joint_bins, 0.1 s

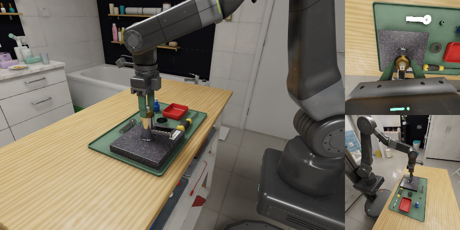R joints -19 33 80 0 67 -169, 558 104 141, 0 0 -100, 14 -99 0, 47. Torso joints 424. Base. Camera 240 570 419, 38 -80 -47, -89 -45 3

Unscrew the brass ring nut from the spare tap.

128 128 128 128 128 173 109 128 128 128 128
